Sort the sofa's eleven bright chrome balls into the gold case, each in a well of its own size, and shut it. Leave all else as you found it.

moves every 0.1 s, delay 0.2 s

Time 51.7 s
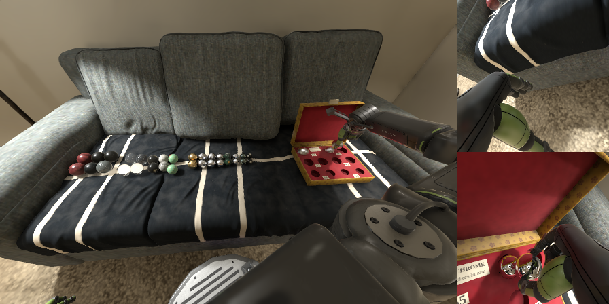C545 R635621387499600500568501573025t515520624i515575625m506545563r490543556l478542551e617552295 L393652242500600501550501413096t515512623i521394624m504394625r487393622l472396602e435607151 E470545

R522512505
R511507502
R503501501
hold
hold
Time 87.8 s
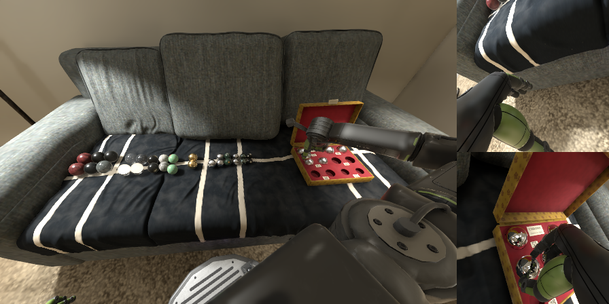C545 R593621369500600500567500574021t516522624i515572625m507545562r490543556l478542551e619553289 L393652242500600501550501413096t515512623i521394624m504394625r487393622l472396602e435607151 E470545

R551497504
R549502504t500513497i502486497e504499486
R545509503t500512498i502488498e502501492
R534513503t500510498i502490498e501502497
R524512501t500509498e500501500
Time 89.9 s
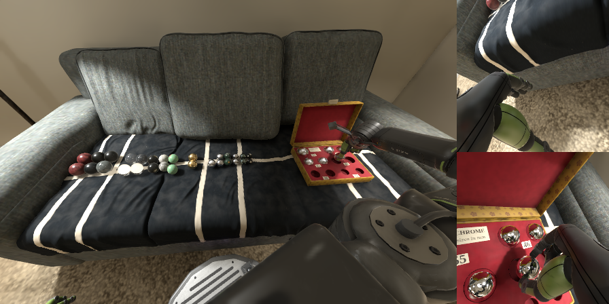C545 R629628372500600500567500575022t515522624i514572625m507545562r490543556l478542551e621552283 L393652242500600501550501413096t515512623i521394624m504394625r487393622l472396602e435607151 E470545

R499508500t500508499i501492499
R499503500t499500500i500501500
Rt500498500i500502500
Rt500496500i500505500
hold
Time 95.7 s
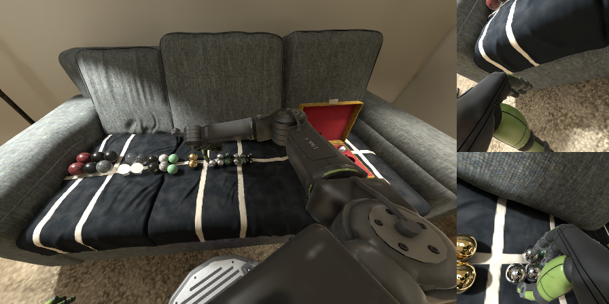C545 R480630376500600500544500590032t515515625i515579625m507544574r490540566l479540559e543565341 L393652241500600501550501413096t515512623i521394624m504394625r487393622l472396602e436607151 E470545

R500519498
R500518500
R500516500
R500513500
R500507500
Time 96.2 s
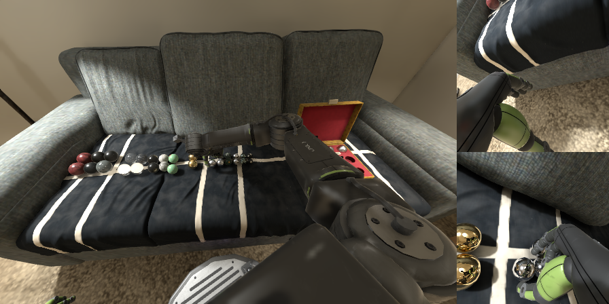C545 R480639375501600500544500590032t515515625i515579625m507544574r490540566l479540559e542570341 L393652241500600501550501413096t515512623i521394624m504394625r487393622l472396602e436607151 E470545

hold
hold
Rt500505500i500495500
hold
Rt500505500i500495500
Rt500505500i500495500
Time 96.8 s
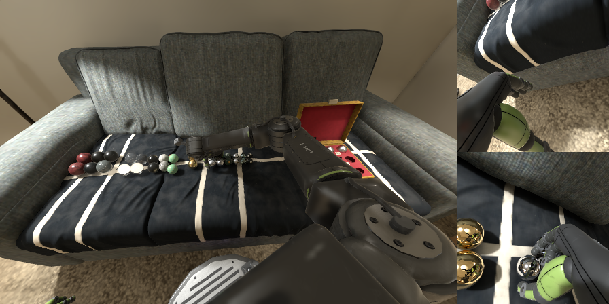C545 R480641375500600500544500590027t515518625i515575625m507544574r490540566l479540559e541570340 L393652241500600501550501413096t515512623i521394624m504394625r487393622l472396602e436607151 E470545

Rt500505500i500495500
Rt501507499i501493499
Rt502521494i503479494m500500497r500500498l500500498
Rt503532489i505469489r500500497
Rt502528491i503473491m500500497l501500497
Rm500500497r500500497
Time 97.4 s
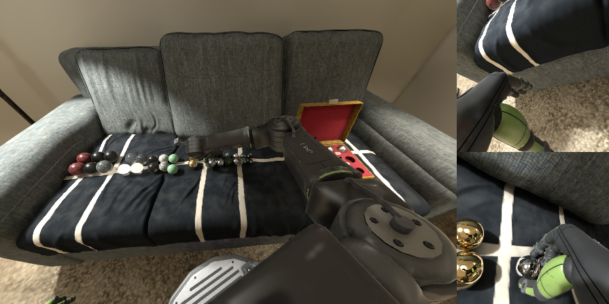C545 R480641375500600500544500590021t515522624i515572625m507544572r490540565l478540558e541570340 L393652241500600501550501413096t515512623i521394624m504394625r487393622l472396602e436607151 E470545

Rt503525493i502474492m500500497r500500497l501501498
Rt502523494i504476494m500500497l500500498
Rt502520495i504479495m500500497r500500497l500500498
R500495500t501516496i502483496m500500497l500500498
R501485501t501514497i502486497m500500497r500501497l500501498
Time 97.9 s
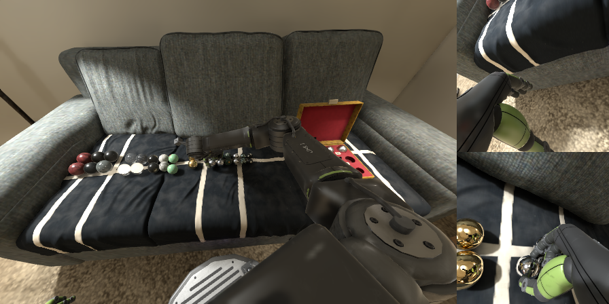C545 R480641375500600500544500590020t515523624i515572625m507544568r490540561l479540555e541570341 L393652241500600501550501413096t515512623i521394624m504394625r487393622l472396602e436607151 E470545

R505476500t501512497i501487497m500500497l500501498
R513474497t501511498i502488498m500501498l500501498
R525477494500501501500m500501498r499501499
R538481491500502500500t501514497i502486497r499501499l500501499
R546485488500503500500t501515497
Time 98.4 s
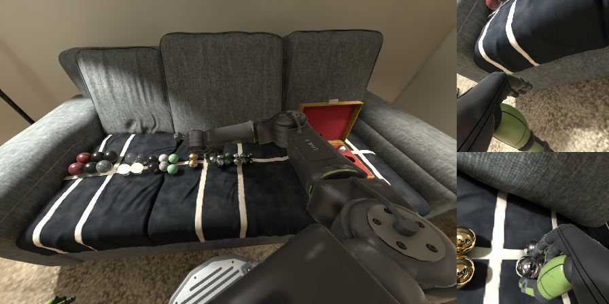C545 R484631374500600500544500590021t515522624i515572625m507544563r491541557l478541552e549565341 L393652241500600501550501413096t515512623i521394624m504394625r487393622l472396602e436607151 E470545

R550489487500503500500r500501499
R551492488500503500500r500502499
R551494491
R551495494499501499500
R551496496499501499500
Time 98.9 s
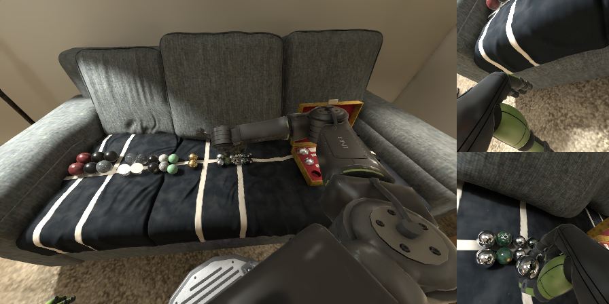C545 R510625367499600501548500588022t515522624i516572626m507545562r490543556l478542551e575561336 L393652241500600501550501413096t515512623i521394624m504394625r487393622l472396602e436607151 E470545

R552496499499503500500
R551497501500504500500
R551497503500504499500
R551498504500504499500
R551498504500503500500
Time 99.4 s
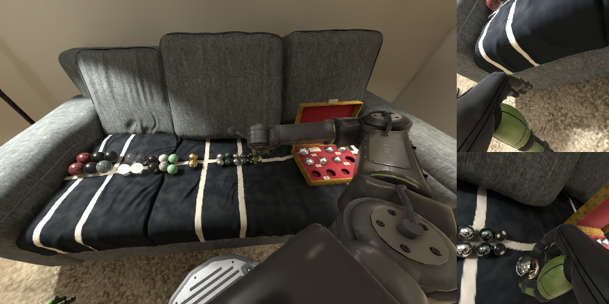C545 R538623366500600500552500585022t515522624i516572626m507545562r490543556l478542551e598558321 L393652241500600501550501413096t515512623i521394624m504394625r487393622l472396602e435607151 E470545

R551498504500502500500
R551497504500503500500
R550497504500503500500
R551497504500503499500
R552497504500503499500
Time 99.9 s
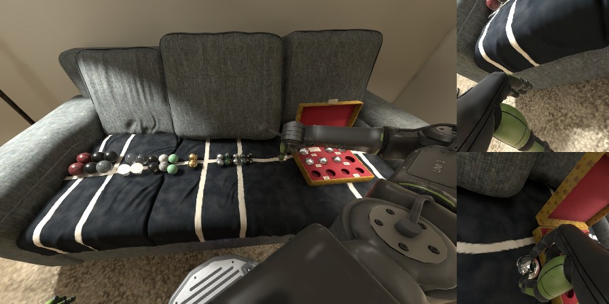C545 R567622368500600500557500582022t515522624i516572626m507545562r490543556l478542551e614554302 L393652242500600501550501413096t515512623i521394624m504394625r487393622l472396602e435607151 E470545

R551497504500502500500e514497470
R550498504500502500500e511499472
R551497504500503500500t502514497e508499476
R552497504500503500500e506497479
R552497504500503500500e505498482
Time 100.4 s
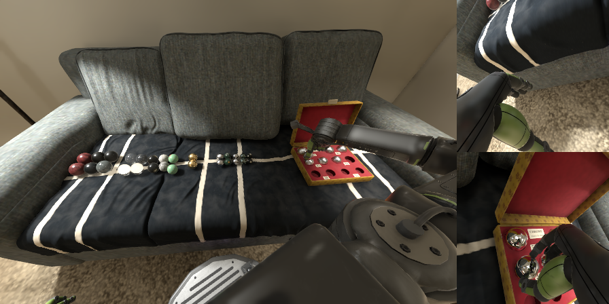C545 R595621370500600500561500580021t515522624i516572626m507545562r490543556l478542551e620553286 L393652242500600501550501413096t515512623i521394624m504394625r487393622l472396602e435607151 E470545

R551497504500503499500e504500485
R550497504500503499500
R551497504500503500500
R550500504500503500500
R547505504
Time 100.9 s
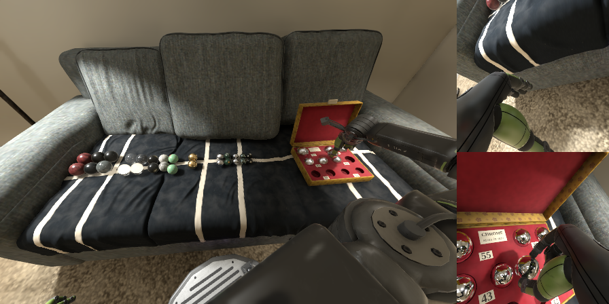C545 R624620371500600500565500576022t516522624i516571626m507545562r490543556l478542551e622552280 L393652242500600501550501413096t515512623i521394624m504394625r487393622l472396602e435607151 E470545

R539510503
R530513502e499504505
R517510502e499505504
hold
R500499500
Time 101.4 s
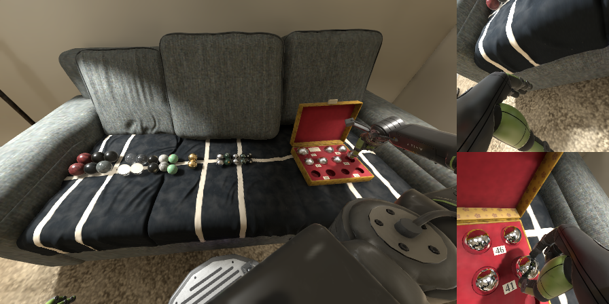C545 R646625373500600500566501575022t516522624i516571626m507545562r490543556l478542551e621553283 L393652242500600501550501413096t515512623i521394624m504394625r487393622l472396602e435607151 E470545

hold
hold
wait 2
R498499500
hold
hold
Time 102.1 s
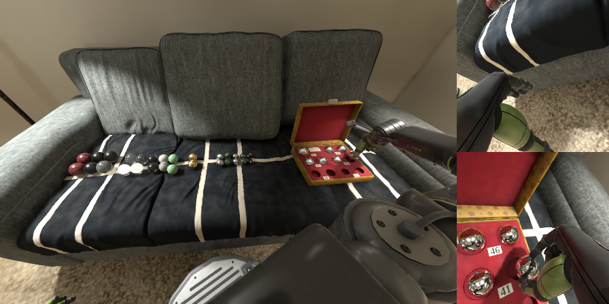C545 R646625373500600500566500575022t516522624i516571626m507545562r490543556l478542551e621553283 L393652242500600501550501413096t515512623i521394624m504394625r487393622l472396602e435607151 E470545

R499498500
hold
R499499500
R501506502
R502513504
R501514503
R499511501t501511498i501489498
R499505500t500504499i500496499
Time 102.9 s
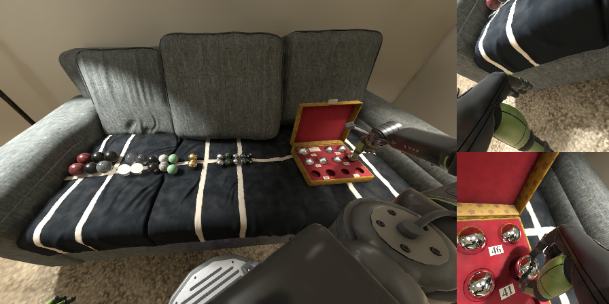C545 R647629374500600500566500575022t516522624i516571626m507545562r490543556l478542551e620553286 L393652242500600501550501413096t515512623i521394624m504394625r487393622l472396602e435607151 E470545

Rt500499500i500501500
Rt500497500i500503500
Rt499496500i500504500
Rt500497500
Rt500498500i500503500
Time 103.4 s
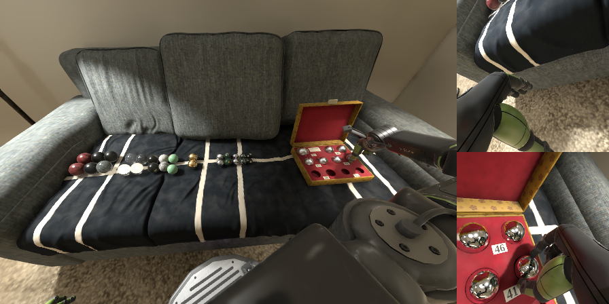C545 R647632374500600500566500575025t516519624i516573625m507545562r490543556l478542551e620553286 L393652242500600501550501413096t515512623i521394624m504394625r487393622l472396602e435607151 E470545

Ri500502500
Ri500502500
hold
hold
hold
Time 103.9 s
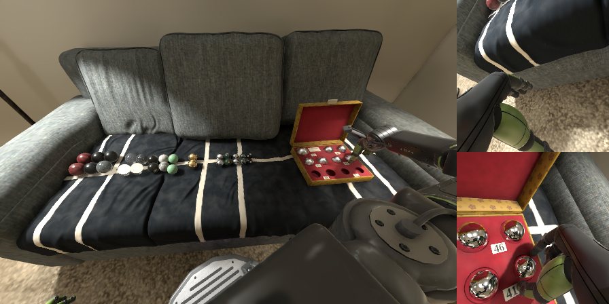C545 R647632374500600500566500575029t516517624i516576625m507545562r490543556l478542551e620553286 L393652242500600501550501413096t515512623i521394624m504394625r487393622l472396602e435607151 E470545

hold
hold
hold
R499497500
R497487500500499500500
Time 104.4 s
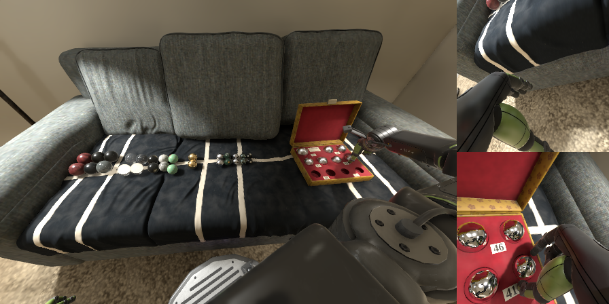C545 R647632374500600500566500575029t516517624i516577625m507545562r490543556l478542551e620553286 L393652242500600501550501413096t515512623i521394624m504394625r487393622l472396602e435607151 E470545

R492475500500498500500m500499504r500499502l500499501
R480472500500495500500i500499500m500498507r500498506l501498505
R469477501500493500500t499501500m500498507r500499504l500499503e503499488
R469486501500492500500m500500506r500498506l501498505e502500492
R473494501500490500500m500501505r500499505l500499504e502502494
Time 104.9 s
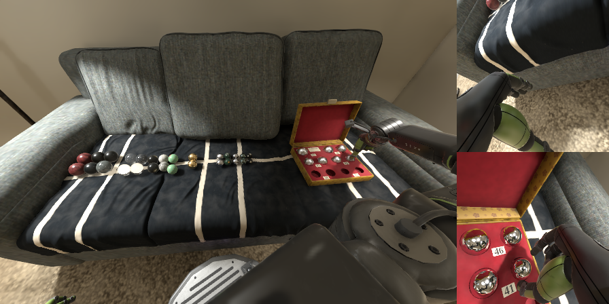C545 R641622374500600500562500578028t516517624i516577625m507543568r490542560l478540554e621552281 L393652242500600501550501413096t515512623i521394624m504394625r487393622l472396602e435607151 E470545

R476499500500489500500e501501495
R473501500500489500500
R464501500500488500500r500500501l501500501
R455501501500487500500
R449502501500485500500
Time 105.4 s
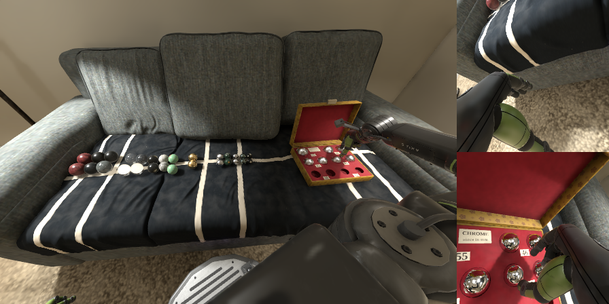C545 R626621374500600500546500589027t515518624i516576625m507544574r490541565l478539559e622552279 L393652242500600501550501413096t515512623i521394624m504394625r487393622l472396602e435607151 E470545

R447502501500485500500e499502506
R447502500499485500500e498505509
R446502501499484501500
R446502501500484501500
R446501501500485500500
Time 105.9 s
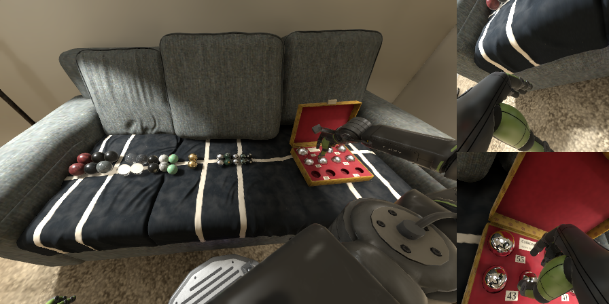C545 R598622374500600500520500598027t515518624i516576625m507544574r490540566l479539559e621553284 L393652242500600501550501413096t515512623i521394624m504394625r487393622l472396602e435607151 E470545

R446502500500485500500
R446502500500484500500
R447502501500484500500
R447502501500484500500
R447502501500485500500
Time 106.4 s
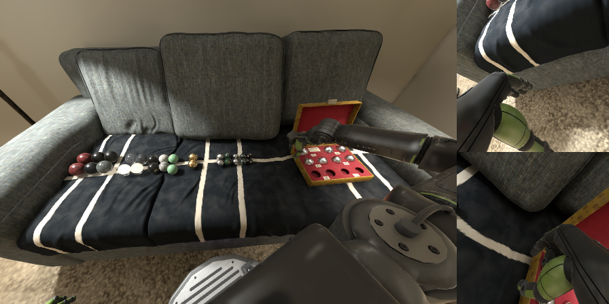C545 R569624375500600500490500600027t515518624i516576625m507544574r490540566l479539559e617553296 L393652242500600501550501413096t515512623i521394624m504394625r487393622l472396602e435607151 E470545

R447502501500485500500
R446502500500485500500
R446502500500484501500
R447502501500484501500
R449502501500485500500e475504529
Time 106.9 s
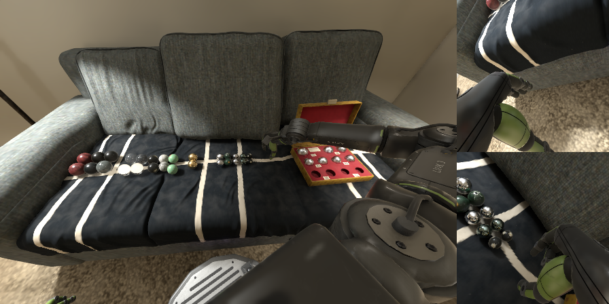C545 R540625375500600500462500592027t515518624i516576625m507544574r490540566l479539559e607556311 L393652242500600501550501413096t515512623i521394624m504394625r487393622l472396602e435607151 E470545

R456502501500488500500e476502525
R465501501500490500500e480501519
R476501500500488500500e487499512
R482500501500486501500e490501508
R478501501500489501500e486502511
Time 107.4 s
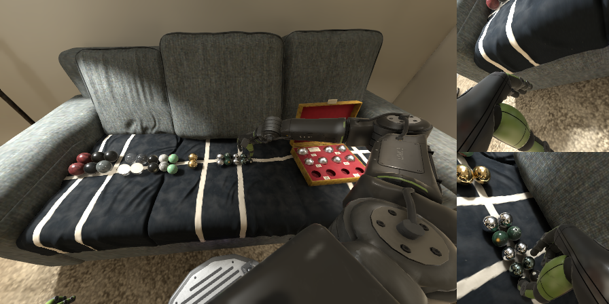C545 R516626375500600500440500580027t515518624i516576625m507544574r490540566l479539559e596558323 L393652241500600501550501413096t515512623i521394624m504394625r487393622l472396602e435607151 E470545

R470503500500493500500
R461504501500493500500
R456506501500492500500
R461506500500493500500
R470505500500494500500
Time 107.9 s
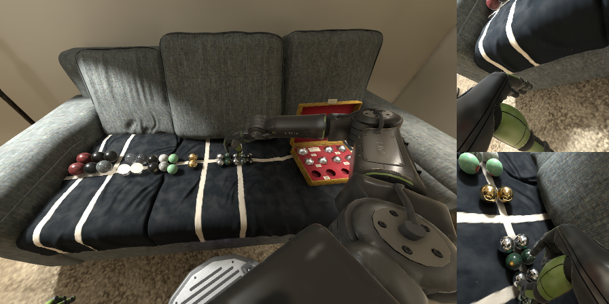C545 R501628376500600500426500568027t515518624i516576625m507544574r490540566l479539559e584559332 L393651241500600501550501413096t515512623i521394624m504394625r487393622l472396602e435607151 E470545

R484503501
R495501501500499500500
hold
hold
hold
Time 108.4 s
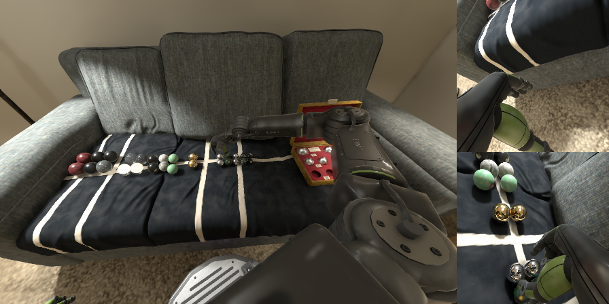C545 R490630376500600500422500562027t515518624i516576625m507544574r490540566l479539559e577560335 L393651241500600501550501413096t515512623i521394624m504394625r487393622l472396602e435607151 E470545

hold
hold
R501500500
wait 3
R499509501
R499518501
R500521501500499500500
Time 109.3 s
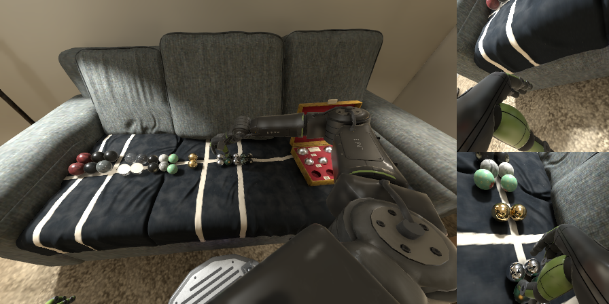C545 R490630376500600500422500562027t515518624i516576625m507544574r490540566l479539559e577561335 L393651241500600501550501413096t515512623i521394624m504394625r487393622l472396602e435607151 E470545

R500519501
R500517501
R500514501
R500508500
hold
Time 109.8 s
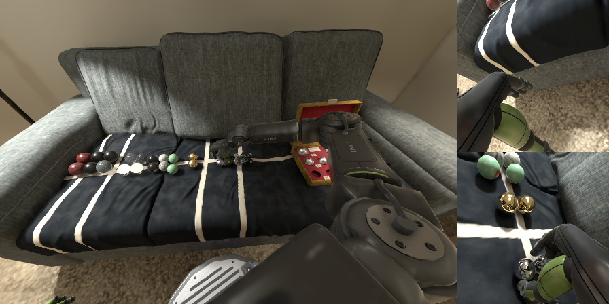C545 R490640376500600500421500562027t515518624i516576625m507544574r490540566l479539559e575565335 L393651241500600501550501413096t515512623i521394624m504394625r487393622l472396602e435607151 E470545

hold
Rt500505500i499495500
hold
Rt500505500i500495500
Rt500501500i500499500
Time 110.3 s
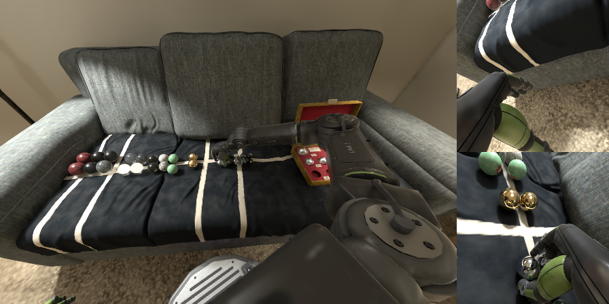C545 R490642376500600500421500561023t515521625i515573625m507544574r490540566l479539559e575566335 L393651241500600501550501413096t515512623i521394624m504394625r487393622l472396602e436607151 E470545

Rt501513497i502486497m500500499r500500499l500500499
Rt502526492i504474492m500500497r500500497l500500497
Rt503532489i505468488
Rt503529490i504471489m500500497r500500497
Rt503528491i501470489m500500497r500500497l501501498
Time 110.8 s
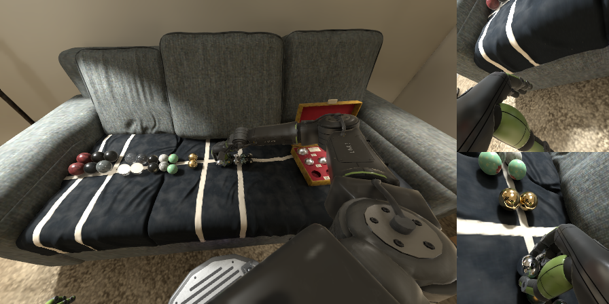C545 R490642376500600500421500562018t515524624i518571625m507544571r490540563l479539557e575566335 L393651241500600501550501413096t515512623i521394624m504394625r487393622l472396602e436607151 E470545

Rt505528491m500500497l501501498
Rt506527491i502472490m500500497r500500497l501501498
R499498500t504522494i503478494m500500497l500500498
R500489500t503519495i503481495m500500497r500501497l500500498
R501479500500501500500t501517496i502483496m500500497l500500498
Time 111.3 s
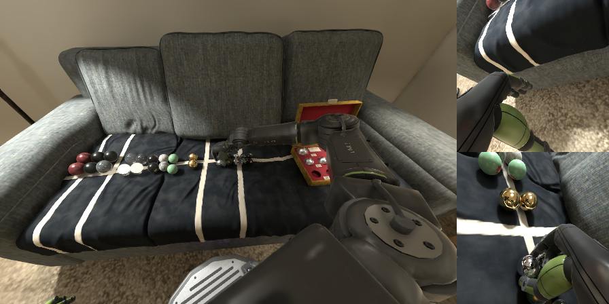C545 R490642376500600500421500562019t516524624i515570625m507544567r490540559l479540554e575566335 L393651241500600501550501413096t515512623i521394624m504394625r487393622l472396602e435607151 E470545

R508475499500504500500t500515496i502485496r500501498l500501498
R516477497500508500500t500514497i502486497m500501498
R528481495500511500500r499501499
R536484493500512500500t500516496i503483496l500501499
R536489493500511500500t500517496r499501499
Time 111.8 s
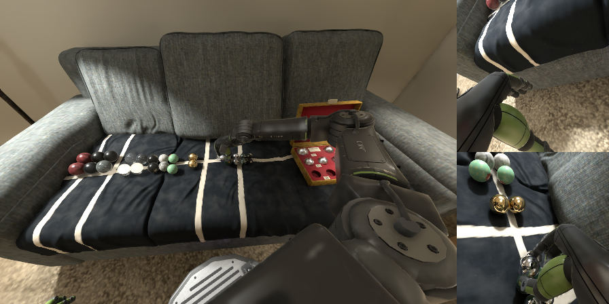C545 R498630375500600500428500570020t516523624i515571625m507545563r490542557l478541551e583561332 L393652241500600501550501413096t515512623i521394624m504394625r487393622l472396602e436607151 E470545

R531493494500509500500r500501499
R524497495500512499500
R519498496500516499500
R519498496500516500500
R523497496499516500500
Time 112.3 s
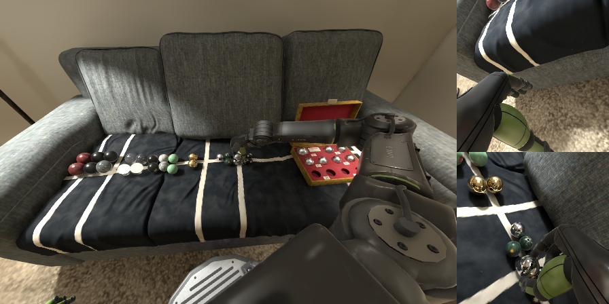C545 R513627371500600501447499585020t516523624i515570625m507545563r490543556l478542550e595559324 L393651241500600501550501413096t515512623i521394624m504394625r487393622l472396602e435607151 E470545

R530497494499517500500
R536497492500518500500
R539496492500518499500
R539496493500518499500
R538497492500518500500
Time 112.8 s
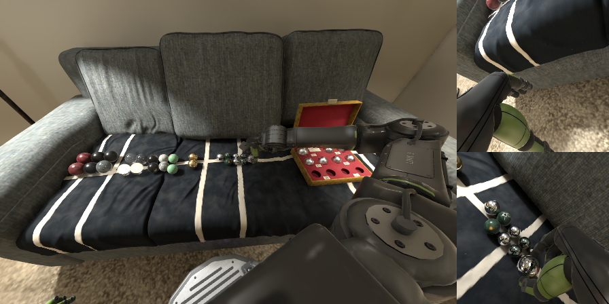C545 R531625368500600500477499597020t516523624i515570625m507545563r490543556l478542550e605558315 L393651241500600501550501413096t515512623i521394624m504394625r487393622l472396602e435607151 E470545

R538497492499518500500
R538496492499518500500
R539496492500518499500
R539496492500518499500
R538496493500518500500
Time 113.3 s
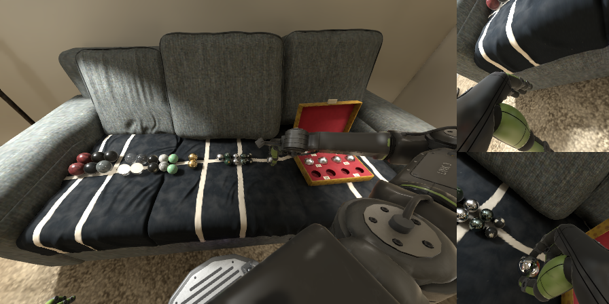C545 R552623363500600500511500599020t516523624i515570625m507545563r490543556l478542550e614554302 L393651242500600501550501413096t515512623i521394624m504394625r487393622l472396602e435607151 E470545

R538496492500518500500e512497476
R538496492499518499500e510499478
R537496492499518499500
R534497493500517500500
R526498495500515500500
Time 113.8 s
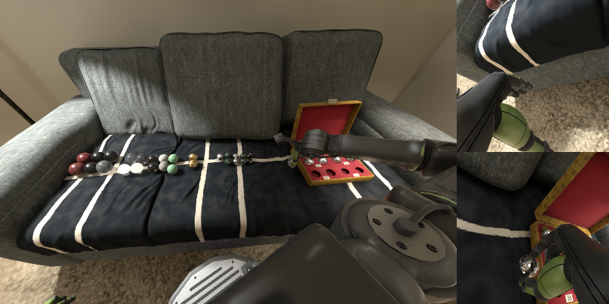C545 R573622358500600500544500590020t516523624i515570625m507545563r490543556l478542550e619552289 L393652242500600501550501413096t515512623i521394624m504394625r487393622l472396602e435607151 E470545

R517497497500513499500
R513498498500511499500
R514500497500510500500
R521504495
R528508494
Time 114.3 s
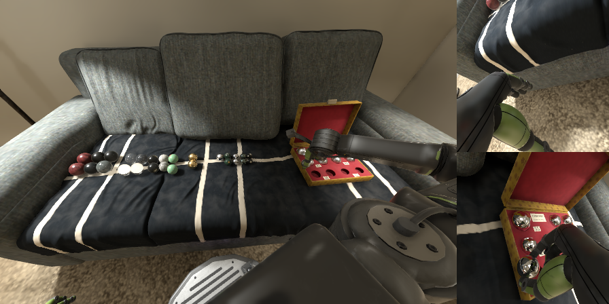C545 R584621356500600501565500576020t516523624i515570625m507545563r490543556l478542550e621551285 L393652242500600501550501413096t515512623i521394624m504394625r487393622l472396602e435607151 E470545

R527511495e504497481
R522512496e503500485
R511508498
R504502499
hold
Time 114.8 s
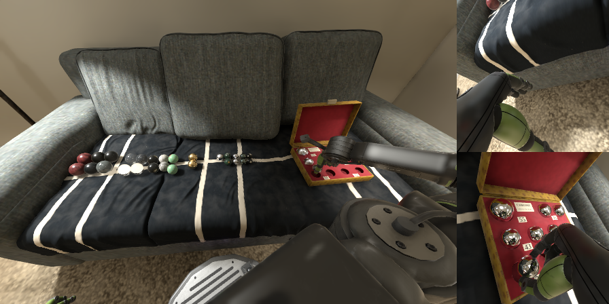C545 R597627353500600500565500576020t516523624i515570625m507545563r490543556l478542550e622550277 L393652242500600501550501413096t515512623i521394624m504394625r487393622l472396602e435607151 E470545

hold
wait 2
R498498501
R497498501
hold
R499499500
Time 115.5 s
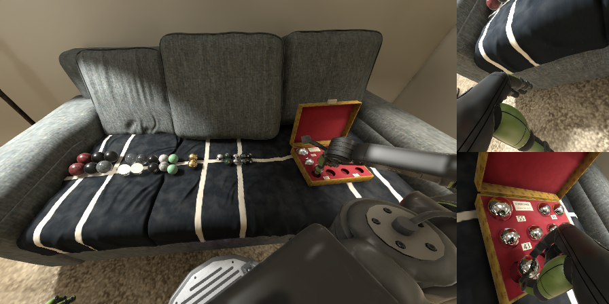C545 R597627354500600500565500576020t516523624i515570625m507545563r490543556l478542550e622550277 L393652242500600501550501413096t515512623i521394624m504394625r487393622l472396602e435607151 E470545

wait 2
R500506498
R500512497
R500513498
R500511499t501513497i502487497
R500506499t500504499i500496499
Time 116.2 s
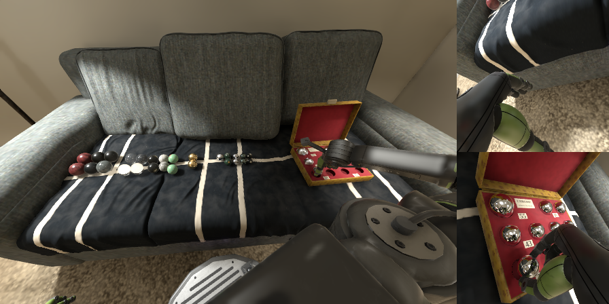C545 R597631353500600500565500576020t516523624i515570625m507545563r490543556l478542550e622550279 L393652242500600501550501413096t515512623i521394624m504394625r487393622l472396602e435607151 E470545

Rt500499500i500501500
Rt500497500i500503500
R500500500499501500500t500497500i500504500
hold
hold
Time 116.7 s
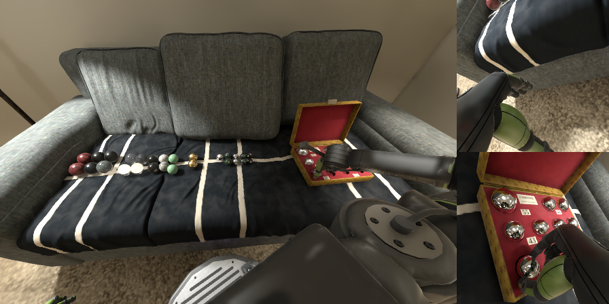C545 R597633352500600501565500576023t516520624i515572625m507545563r490543556l478542550e622550279 L393652242500600501550501413096t515512623i521394624m504394625r487393622l472396602e435607151 E470545

hold
R496487502i500503501
R491475503500499500500
R477473507i500501500m500499504r500499504l500499503
R462478512500499499500t500498500i500501500m500499506
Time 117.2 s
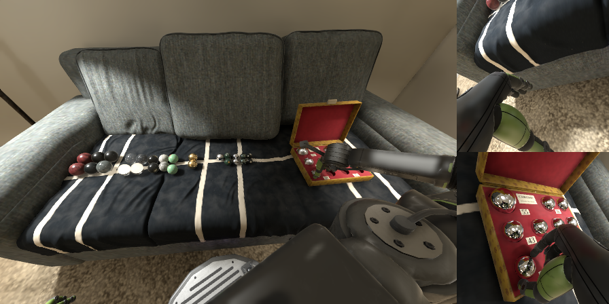C545 R596629353500600500566500575026t515519624i515575626m507545563r490543556l478542550e622549278 L393652242500600501550501413096t515512623i521394624m504394625r487393622l472396602e435607151 E470545

R451489515500497499500m500500506r500498507l501498506
R448498516500496500500m499500506l500499503
R448502516499497500500m499500505r500500503l501498503
R448503517500497500500m500499504r500500502l501499503
R447503517500497500500r500500502
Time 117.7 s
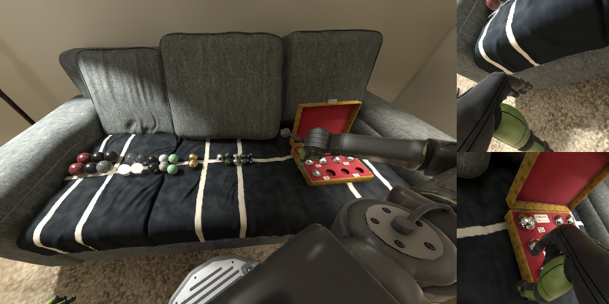C545 R573622360500600500562500578028t515517624i515577626m506544571r490540563l478540556e615554299 L393652242500600501550501413096t515512623i521394624m504394625r487393622l472396602e435607151 E470545

R448503516500498500500m500500501r500500502
R448503516500498500500r500500502l500500501e464507542
R447503517500497500500e459504540
R448503517500497500500
R448504516500497500500
